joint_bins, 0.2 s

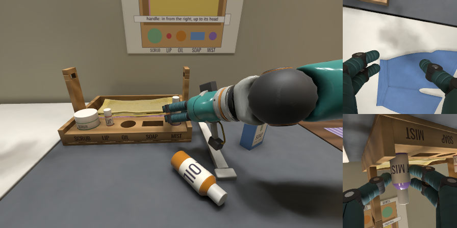R joints 62 58 -70 120 -7 -50 -4, 548 -84 832, 81 40 -43, -41 91 7, 26, tips 0 -21 146, 12 22 147, -12 23 147. L joints 98 82 -69 100 -79 89 -138, 499 310 962, 0 -3 -100, -100 -1 0, 61, tips 0 39 145, 12 -39 147, -12 -39 146. Torso joints 431. Base. Head -9 26. Camera 194 -14 998, 89 -14 -43, -15 -99 0

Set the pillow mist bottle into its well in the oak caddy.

131 130 129 132 133 126 126 65 128 126 128 128 130 128 128 131 128 124 128 131 141 130 115 165 123 128 130 128 128 128 128 128 128 128 128 128 128 128 128 128
